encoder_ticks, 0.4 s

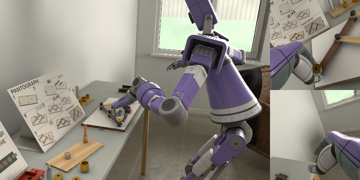R joints -41 56 48 131 11 -45 135, 395 -483 1001, 79 21 -58, 25 -97 0, 19, tips 15 23 124, 15 71 126, 7 44 74, -10 40 66. L joints 32 55 -29 127 18 -84 68, 429 272 871, 0 0 -100, -93 -38 0, 15, tips 16 -25 124, 15 -66 125, 7 -44 70, -10 -41 62. Torso joints 459. Base. Camera -103 1367 1422, 36 -88 -30, -92 -39 4
1577,2680,2596,3539,2170,1535,3581,19,15,23,124,15,71,126,7,44,74,-10,40,66,2413,2669,1722,3496,2257,1087,2817,15,16,-25,124,15,-66,125,7,-44,70,-10,-41,62,459,0,0,2048

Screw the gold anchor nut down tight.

1577,2680,2596,3538,2170,1536,3581,19,15,23,124,15,71,125,7,43,73,-10,40,66,2413,2668,1721,3496,2256,1086,2816,0,13,-39,121,19,-52,122,7,-44,70,-10,-41,61,459,0,0,2048
